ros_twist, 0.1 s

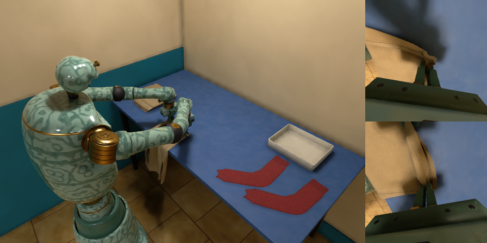R 599 -51 842, 4 7 -100, 100 1 4, 5. L 600 81 845, 3 -7 -100, 99 -17 4, 8. Base. Camera -101 -927 1778, 49 63 -61, 77 -64 -4

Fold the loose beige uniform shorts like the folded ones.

right_twist: {linear: {x: 0.000, y: 0.000, z: 0.000}, angular: {x: 0.00, y: 0.00, z: 0.00}}
right_gripper: {position: 0.000}
left_twist: {linear: {x: 0.000, y: 0.000, z: 0.000}, angular: {x: 0.00, y: 0.00, z: 0.00}}
left_gripper: {position: 0.004}
cmd_vel: {linear: {x: 0.072, y: 0.000}, angular: {z: 0.01}}
